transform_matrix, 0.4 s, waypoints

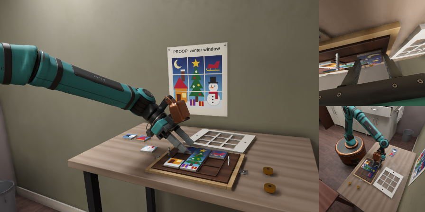R 794 -485 35, -8 -76 -64, 99 -10 0, 54. Camera 93 -699 326, 90 39 -20, 39 -92 -6
matrix: 0.064 0.995 -0.078 0.794 0.637 -0.101 -0.764 -0.485 -0.768 -0.001 -0.640 0.035; gripper: 0.054

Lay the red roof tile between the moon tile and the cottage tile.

matrix: 0.064 0.995 -0.078 0.796 0.637 -0.101 -0.764 -0.481 -0.768 0.000 -0.640 0.055
